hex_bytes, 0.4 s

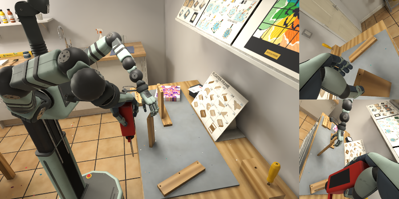R -101 342 456, 5 100 5, 44 -7 90, 31, tips -7 17 101, 19 56 104, 6 64 105, -13 61 101. L -41 571 795, 0 100 0, -66 0 75, 44, tips 13 -11 105, 17 -67 105, 3 -68 105, -10 -68 102. Base. Camera 816, -3 53 85, 100 7 0

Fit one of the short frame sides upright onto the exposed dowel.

800800800800800800CCF8008008008008008008008008008008008007F27F08117F17E34A274A800800800800800800800800800800800800800800800
